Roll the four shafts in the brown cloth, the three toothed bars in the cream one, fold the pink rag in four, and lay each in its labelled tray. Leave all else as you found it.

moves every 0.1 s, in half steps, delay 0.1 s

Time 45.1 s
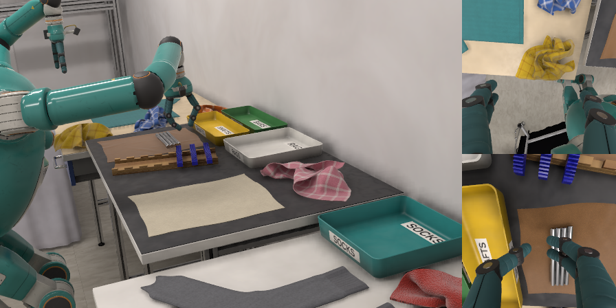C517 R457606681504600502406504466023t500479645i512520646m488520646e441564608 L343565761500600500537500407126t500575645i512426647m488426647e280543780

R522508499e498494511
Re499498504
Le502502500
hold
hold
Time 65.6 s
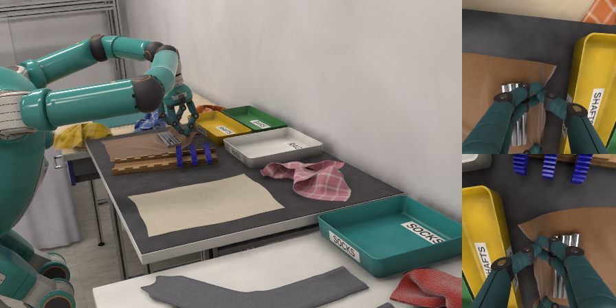C517 R456611680516599505407517466000t500496645i512504647m488504647e441566605 L444612714516599506593483533000t500504645i512496647m488495647e379552760

R482490492509500476500 L482490494509498476500
R482494492509500476500 L480494494509498476500
R480496492509500476500 L480496494509500476500
R478500492508500478500 L478500492509500476500
R480502492508500478500 L478502492509500476500
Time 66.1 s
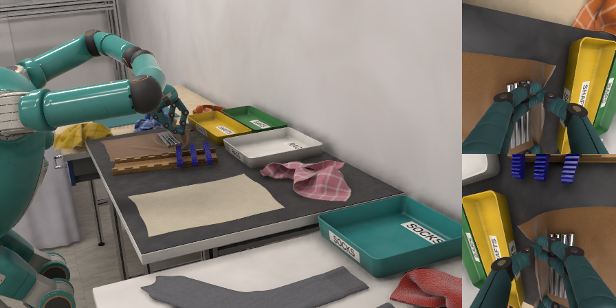C517 R451609678537592513414540469000t500496645i512504647m488502646e441565599 L439610712537592514586461531000t500504645i512496647m488495647e374547764

R478504492509500476500e499496486 L478504492507500476500
R478506490509500476500 L478506492508500478500
R478506490508500478500 L476508493510500478500t500473482
R478508490508500478500 L476508493510500478500
R478506490508500478500m500482489 L476508493508498478500
